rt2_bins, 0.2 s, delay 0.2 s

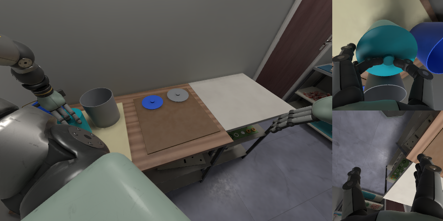R 544 -126 302, 0 0 -100, 0 100 0, 126, tips 0 -75 145, 23 74 147, 0 74 147, -23 74 147. L 116 681 181, -1 8 -100, -10 99 8, 20, tips 0 21 131, 23 -78 145, 0 -17 132, -23 -77 145. Base. Head 40 45. Camera 115 56 629, 54 45 -71, 64 -77 0

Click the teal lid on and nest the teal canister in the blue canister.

0 128 128 128 128 128 128 0 128 128 128 128 128 128 128 128 128 128 128 128 129 128 142 128 128 128 243 128 128 128 128 128 128 128 128 128 128 128 128 128 128 128 128 128
